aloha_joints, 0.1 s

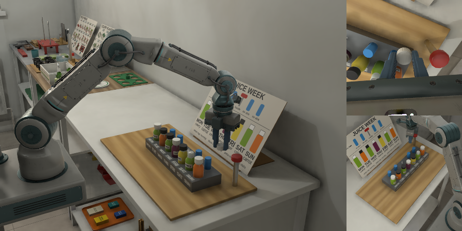R joints 28 41 3 75 -3 64 -50, 611 -266 979, 1 -1 -100, 43 -90 1, 28. Torso joints 508. Base. Camera -107 -1207 1576, 45 80 -38, 87 -49 1
[0.482, 0.717, 0.057, 1.306, -0.047, 1.112, -0.868, 0.25, 0.508, 0.000, 0.000, 0.000]

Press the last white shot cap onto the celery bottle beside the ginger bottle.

[0.493, 0.571, 0.060, 1.503, -0.042, 1.067, -0.872, 0.00, 0.508, 0.000, 0.000, 0.000]
